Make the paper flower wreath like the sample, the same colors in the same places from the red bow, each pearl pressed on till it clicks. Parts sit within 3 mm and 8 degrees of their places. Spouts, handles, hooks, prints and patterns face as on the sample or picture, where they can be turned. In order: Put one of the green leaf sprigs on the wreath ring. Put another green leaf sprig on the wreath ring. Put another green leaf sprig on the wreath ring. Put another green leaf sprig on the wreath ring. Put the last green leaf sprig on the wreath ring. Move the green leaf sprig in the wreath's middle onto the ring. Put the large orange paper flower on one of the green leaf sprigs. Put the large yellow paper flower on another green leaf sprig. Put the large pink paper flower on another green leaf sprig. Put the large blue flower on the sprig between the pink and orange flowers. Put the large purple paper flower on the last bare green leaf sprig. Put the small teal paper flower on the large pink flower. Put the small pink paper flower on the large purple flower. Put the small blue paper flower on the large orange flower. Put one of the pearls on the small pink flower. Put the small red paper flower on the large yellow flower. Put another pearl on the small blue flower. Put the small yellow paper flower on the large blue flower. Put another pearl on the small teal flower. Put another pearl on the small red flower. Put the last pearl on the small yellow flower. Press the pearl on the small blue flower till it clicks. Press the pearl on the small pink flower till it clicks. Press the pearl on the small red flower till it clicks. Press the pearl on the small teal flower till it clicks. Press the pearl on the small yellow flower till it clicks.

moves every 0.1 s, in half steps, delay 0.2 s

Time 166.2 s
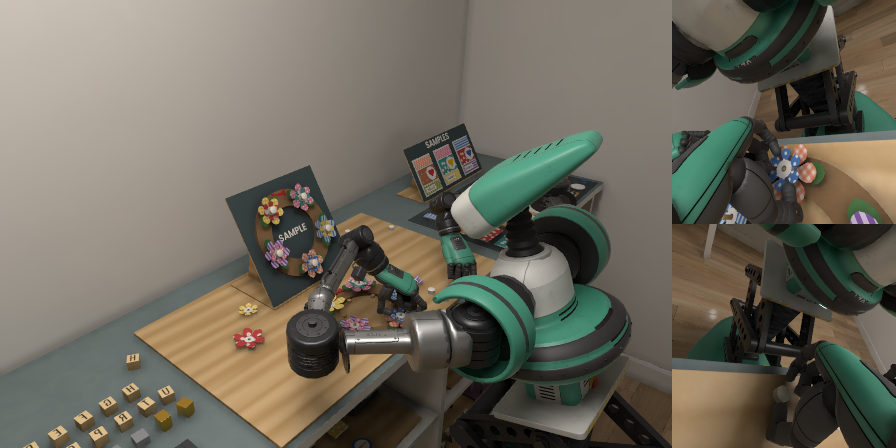C527 R579699560500600500532500405016t517525606i517569608m506543574r490540566l479539560e647654606 L534693516502600500402502517022t517479606i517428607m507456571r490459563l479460556e486654445

hold
Rt500502500i500498500 Lt500499500i500502500m500500499
Rt500504500i500495500 Lt500501500i500501500m500500501l500500501
Lt499503500i500497500m500500502r500500502l500500502
Rt500503500i500495500 Lt499504501i500495500m500500504
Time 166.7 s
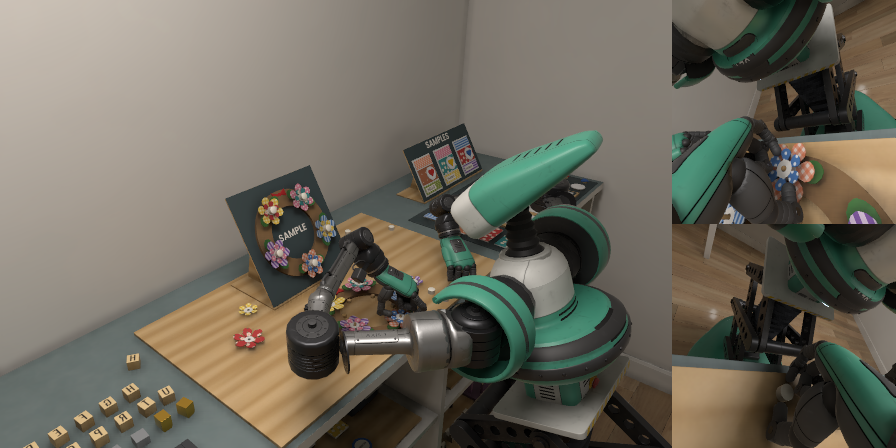C527 R579700560500600500532500405014t517527606i517567607m506543574r490540566l479539560e647655606 L534694516502600500402502517022t517479606i517428608m507456570r490459563l479460557e486654445

Ri500495500 Li499495500r500500502l500500502
Rt500502500 Lr500500502
Rt500502500i500495500 Lt500501500
Rt500499500i500499500 Lr500501501
Ri500499499m500500498r500500498l500500499
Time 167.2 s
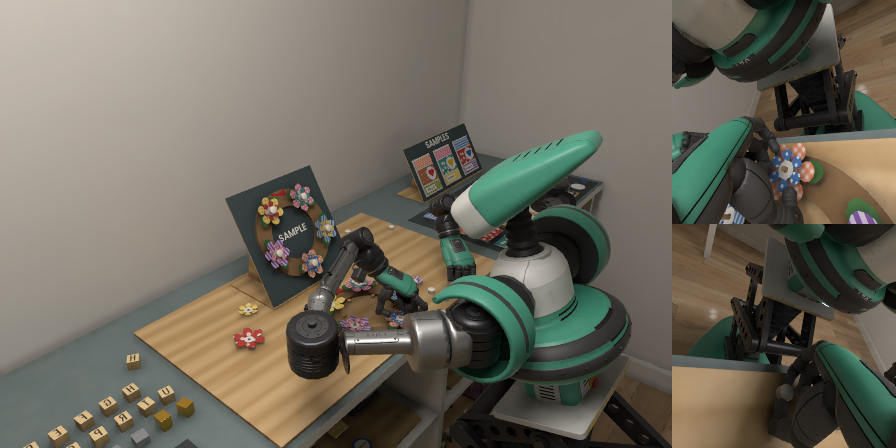C527 R579700560500600500532500405008t517530606i518562608m506543574r490540566l479539560e647655606 L534694516502600500402502517028t516483607i516423607m507456574r490459565l479461559e486654445

Rt500501499i500498499m500500497l500500498
Rr500500497l501500497
Rm500500498 L500490500500498500500
Rr500501498 L500480500500496500500
R500494500 L499464498500490500500e501480489
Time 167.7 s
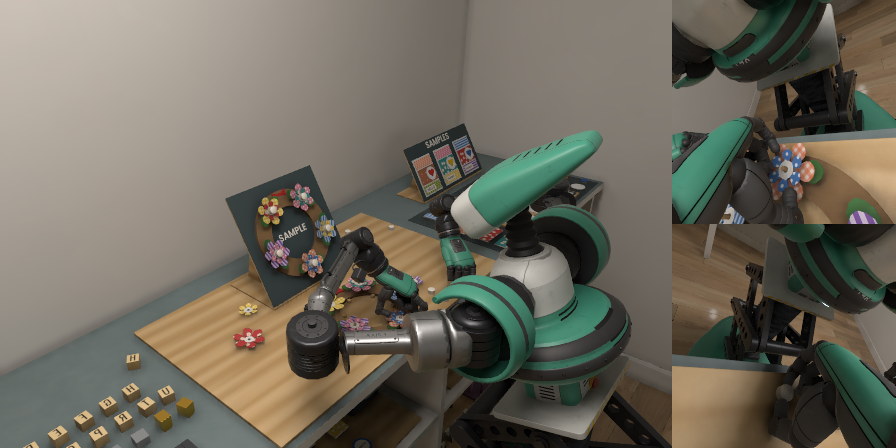C527 R579700560500600500532500405007t517530606i518561608m506543572r490540564l479539558e647655606 L534694516502600500402502517029t516483607i516423607m507456574r490460566l479460559e486654445

R500484500 L492452496500482500500
R499468498 L478448489500476500500
R497456497 L462450485500470500500
R486452489 L447462479500466500500
R468454477 L436474475499464498500
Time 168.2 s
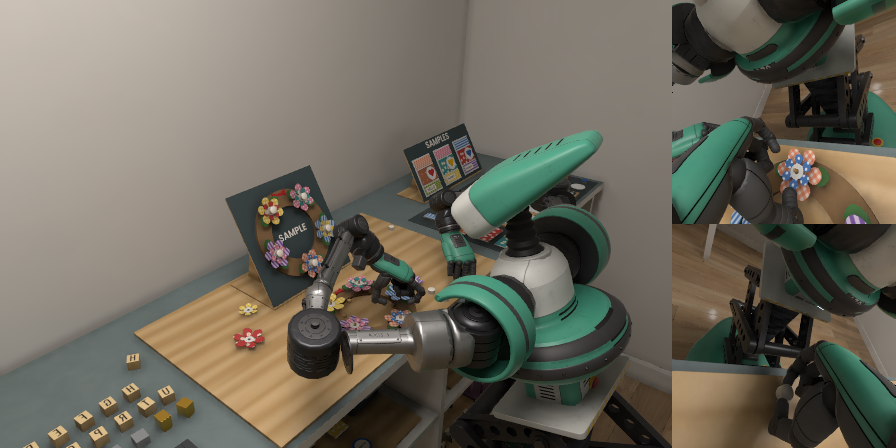C527 R579694560500600500532500405007t517530606i518561608m506544571r490541562l479539557e646653606 L529681514501600500400501498029t516483607i516423607m507456574r490460566l479460559e487650438

R447464463e427480505 L429486473500464500500
R430476452e409480502 L426496473498466501500
R419490442e399486497 L426500473498466501500
R417498439e395492488 L429500473500464500500
R415500440e395494479 L429500473500464500500
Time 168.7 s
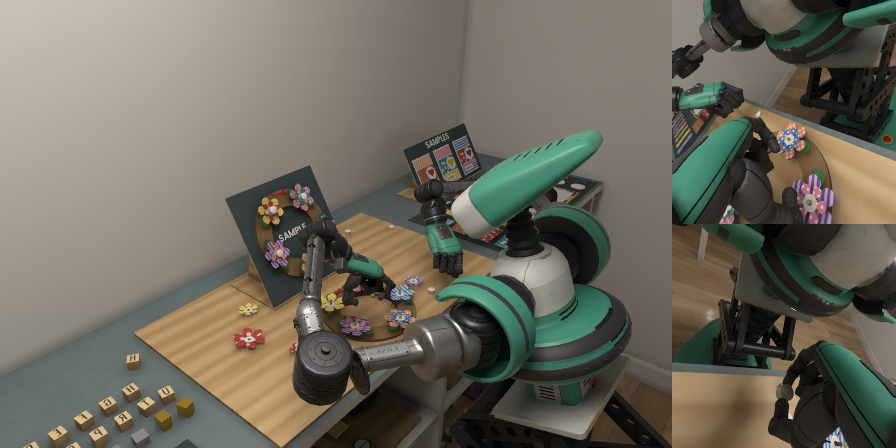C527 R566686551501600500532500405007t517530606i518561608m506544571r490541562l479539557e632650607 L512678508502600500405502469029t516483607i516423607m507456574r490460566l479460559e491650425

R414500439e400492473 L428498471498464501500
R414502439e404494465 L429500473498464501500
R412502440e409492458 L429500473501466502500
R415502440 L429498473501466502500
R415502440 L429500473500464500500
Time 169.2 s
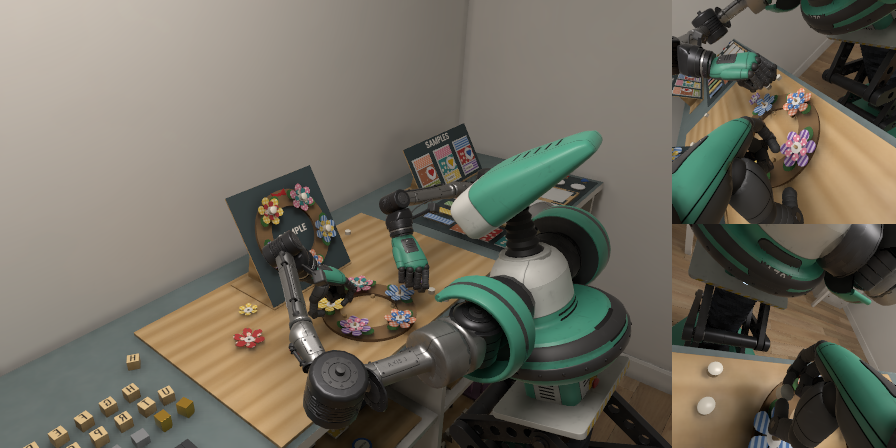C527 R540686533501600500532500405007t517530606i518561608m506544571r490541562l479539557e598647598 L490678500502600501423502436029t516483607i516423607m507456574r490460566l479460559e497651412

R412500440e418498438 L429498473500464500500
R412502440e426494431 L433500475498466501500
R415502440e430496423 L443500477500472503500
R420500444e437498420 L455498483501478502500
R432502452e448502426 L469498487500484500500
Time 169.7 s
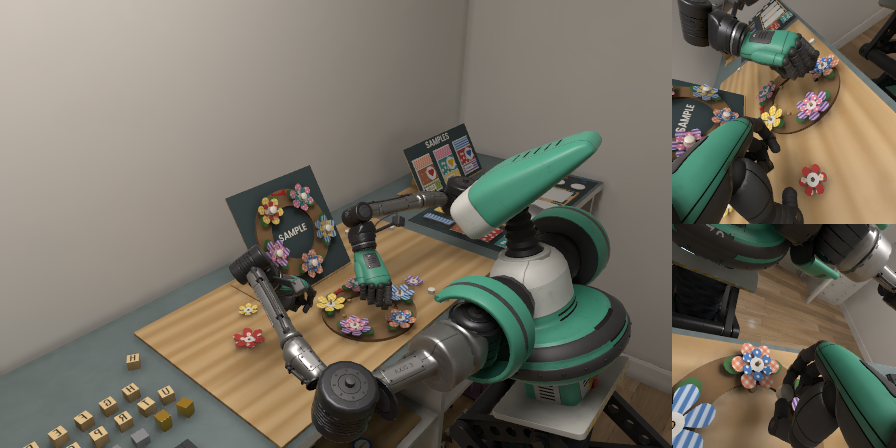C527 R517686516501600500532500405007t517530606i518561608m506544571r490541562l479539557e576646580 L472678493501600501447502415029t516483607i516423607m507456574r490460566l479460559e500652407

R444502463e461502436 L481500492498490501500
R461502478e475500453
R479500486 L500496500
R492500494 L503498500500500500500
hold
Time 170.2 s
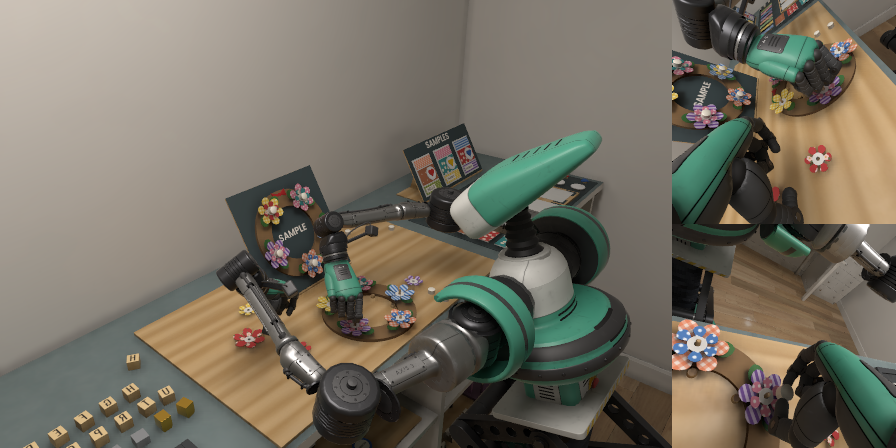C527 R504687507501600500532500405007t517530606i518561608m506544571r490541562l479539557e567646565 L467678491501600501454501411029t516483607i516423607m507456574r490460566l479460559e500652407

L500500500
hold
hold
hold
hold
L502498499
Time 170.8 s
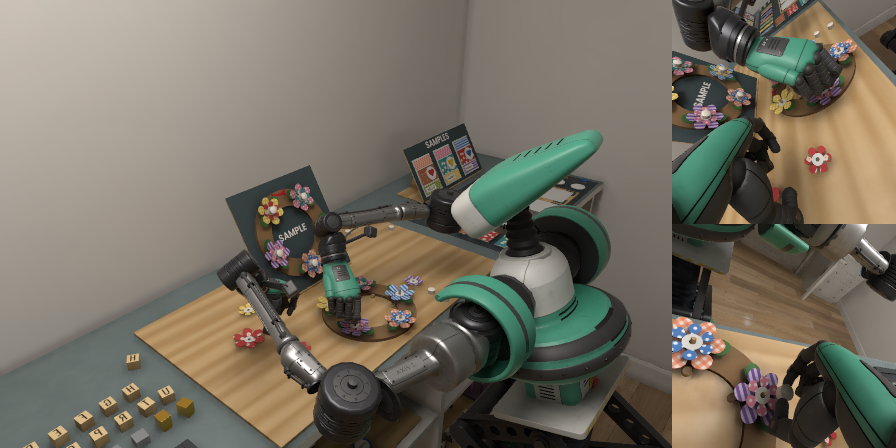C527 R503687507501600500532500405007t517530606i518561608m506544571r490541562l479539557e566646564 L467678491501600501454501411029t516483607i516423607m507456574r490460566l479460559e500652407

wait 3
R507504502t501502500m500500499l500501499
R512510506i501497499m500500498r500500499
R513514507
R511514507r500500499l500500499
R507514502
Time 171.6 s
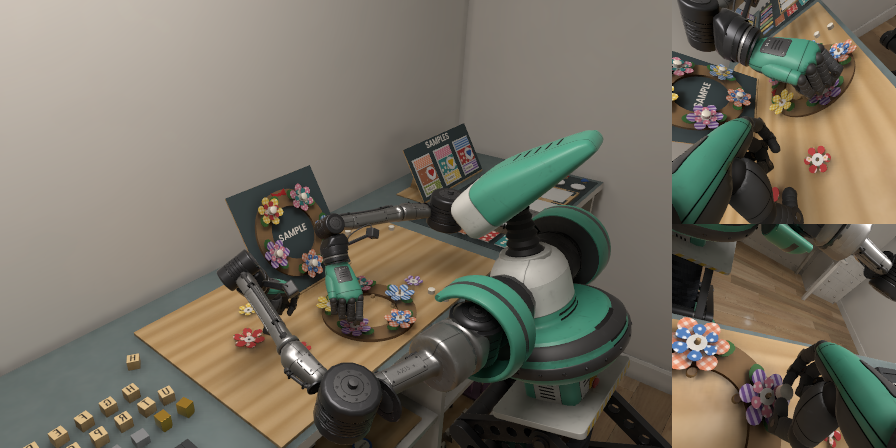C527 R505688508500600500532500405006t518531606i518561608m506544569r490541562l479540556e567647566 L467678491501600501454501411029t516483607i516423607m507456574r490460566l479460559e501652407

R504512502
R501510502
R500508500
R502508499
R502506499i500498499
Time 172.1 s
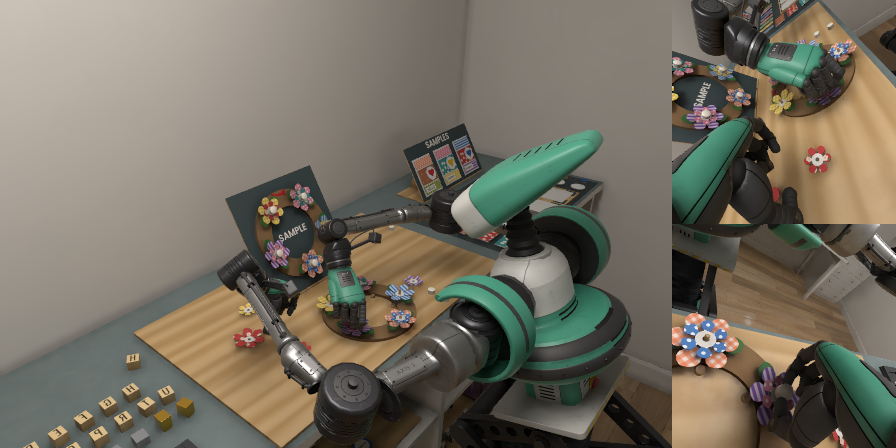C527 R506692509501600500532500405006t518531607i519561608m506544569r490541561l479540555e568649568 L467678491501600501454501411029t516483607i516423607m507456574r490460566l479460559e501652407

R500504500t500501500i500499500
Rt500499500i500501500
Rt500498500i500501500
Rt500497500i500502500
Rt500497500i500502500
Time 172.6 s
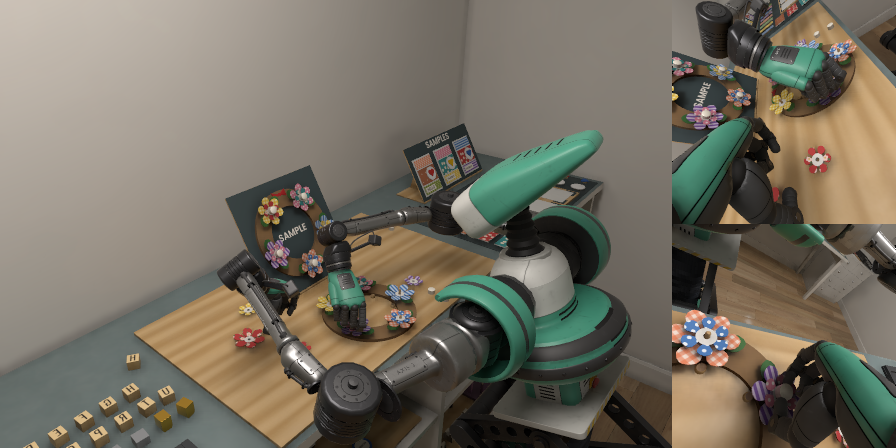C527 R506693508501600500532500405008t518530607i518562608m506544569r490541561l479540555e568649568 L467678491501600501454501411029t516483607i516423607m507456574r490460566l479460559e501652407

Rt499495500i499506500m500500501r500500501l500500501
Rt499495500i499507499m500500503r500500502l500500502
Rm500500504r500499503l500499503
Rm500500504r500499503
Rr500500502l500500502 Li500499500
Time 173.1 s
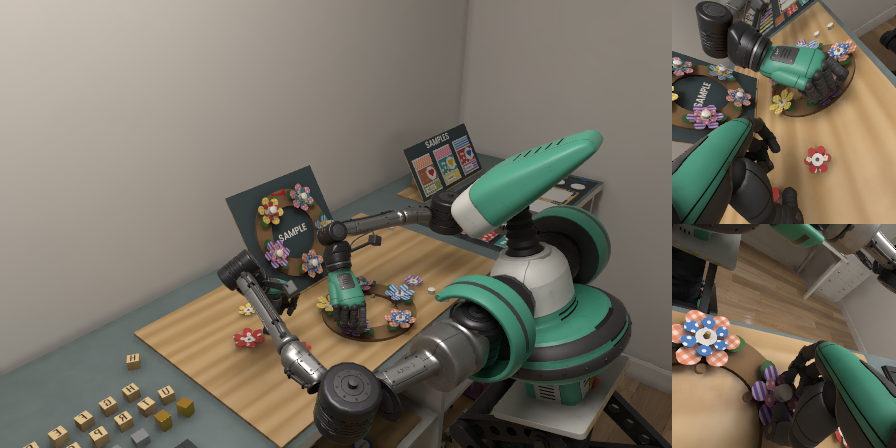C527 R506693508501600500532500405017t518524607i517569608m506543571r490541562l478540557e568649568 L467678491501600501454501411029t516483607i516423607m507456574r490460566l479460559e501652407

Rr500500502l501500501 L503502503500502500500
R502498499l501500501 L505506503500506500500
R500490500 L507512505500512500500
R501478502t499501499 L511518507500516500500
R509468505t500503499i500498499m500500499r500500499l500500499 L514524511500522500500
